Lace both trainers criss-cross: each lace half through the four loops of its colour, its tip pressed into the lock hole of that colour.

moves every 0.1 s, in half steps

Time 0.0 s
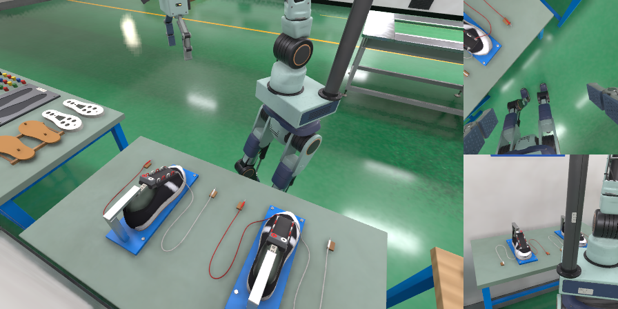C545 R455579453500600500448500585138e540490456

hold
B500499504
B501498514
B501496528
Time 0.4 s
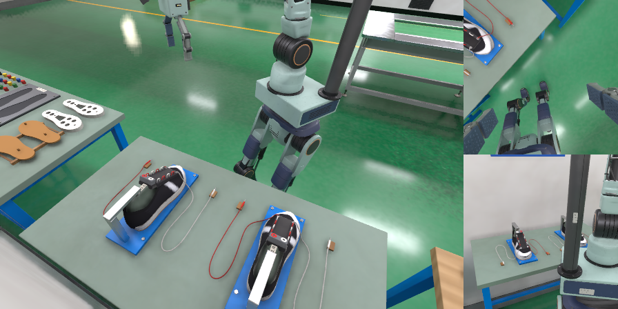C545 R454579451500600500446500584138e540490456

B502494541
B503492553
B503491562
B503490569
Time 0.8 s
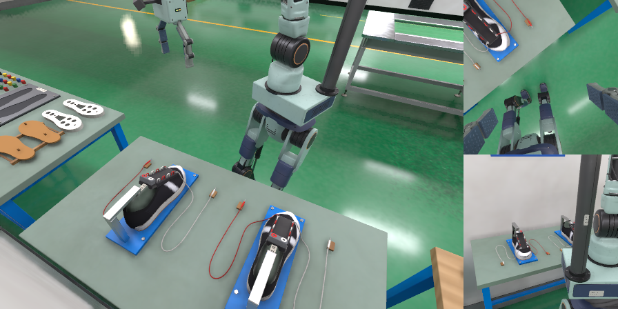C545 R455579435500600500432500574138e539490455

B504490573
B504489573
B504489571
B504490566
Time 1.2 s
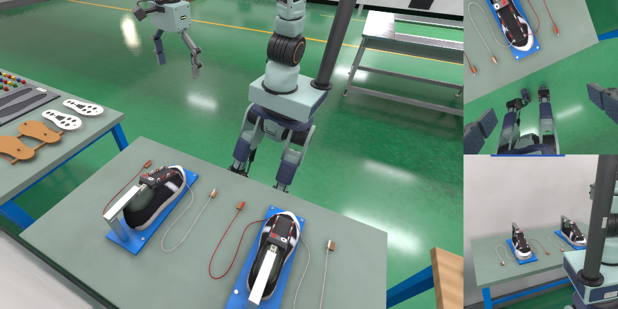C545 R460579415500600500418500557138e537490453

B503492560
B502493551
B502494540
B502496527
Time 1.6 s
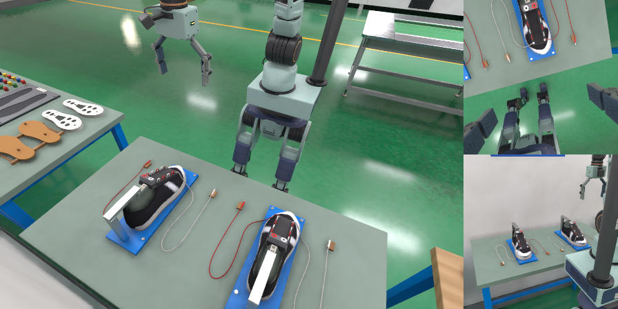C545 R466579403500600500410500544138e536490451

B501498512
hold
hold
hold
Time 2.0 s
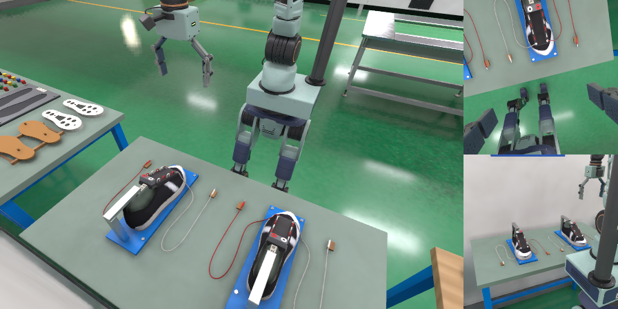C545 R466579402500600500410500543138e536490451

hold
R507524485500500500460
R516552470500498500460
R524578454500498500460
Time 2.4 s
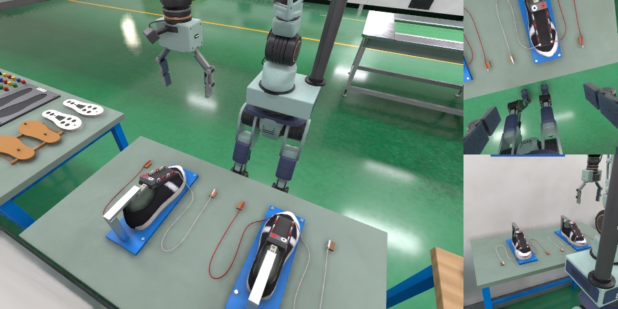C545 R468586398500600500410500543126e535490448

R527592447500498500460
R531602442500496500460
R531604440498496501460
R529606443498498501460
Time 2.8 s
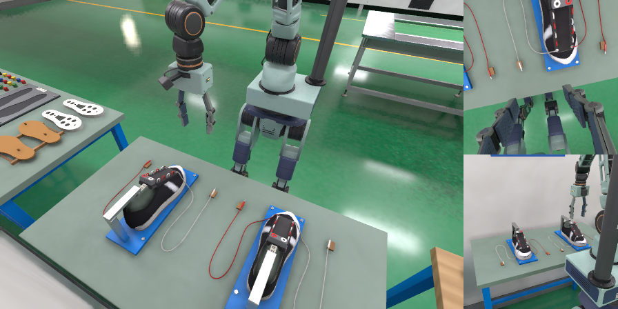C545 R475609385500600501409500541069e531493437

R528606446498498501460
R525606451498498501460
R522608455498498501465
R519610460
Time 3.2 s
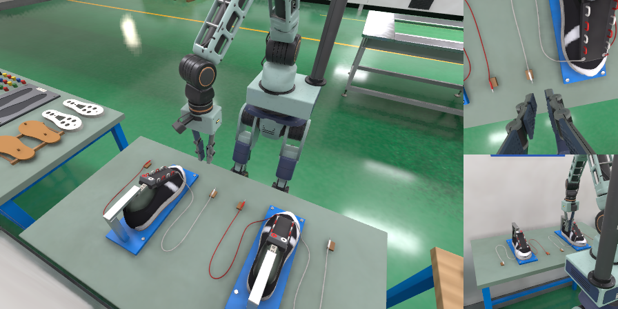C545 R480633374500600501408499539012e526501421

R518610466497498499500
R516604470
R512594472
R510570479
